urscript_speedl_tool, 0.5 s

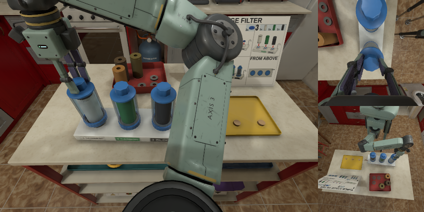R -227 256 322, 0 100 0, -2 0 -100, 40. Base. Head 13 48. Camera 473, 0 74 67, 100 0 0

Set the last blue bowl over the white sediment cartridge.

speedl(in_tool([0.000, 0.000, 0.005, 0.00, 0.00, 0.14]), a=5)
rq_move(191)
set_base([0.000, 0.000, 0.000])
set_head([0.00, 0.00])
